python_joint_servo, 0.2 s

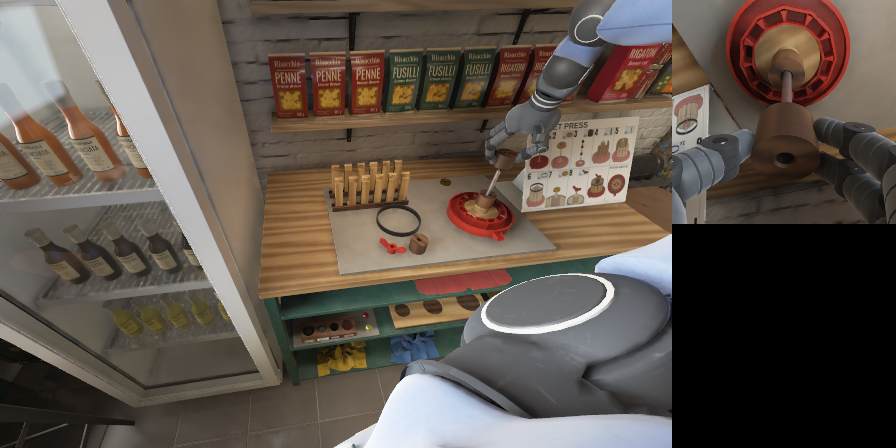R joints 37 123 -45 116 -65 5 58, 418 -859 251, 23 -27 -93, 76 65 0, 43, tips 0 -34 176, 15 32 178, -15 32 178. Torso joints 617. Base. Camera 119 -56 639, 60 -41 -68, -57 -82 0
arm.servo_j([0.651, 2.155, -0.778, 2.017, -1.129, 0.079, 1.019])
arm.gripper.move(0.043)
arm.move_thumb(0.000, -0.034, 0.176)
arm.move_index(0.015, 0.032, 0.178)
arm.move_middle(-0.015, 0.032, 0.178)
torso.move(0.617)
base.move(0.000, 0.000, 0.000)

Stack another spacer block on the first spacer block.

arm.servo_j([0.657, 2.135, -0.827, 2.027, -1.097, 0.037, 1.024])
arm.gripper.move(0.028)
arm.move_thumb(0.000, -0.023, 0.173)
arm.move_index(0.015, 0.025, 0.176)
arm.move_middle(-0.015, 0.024, 0.176)
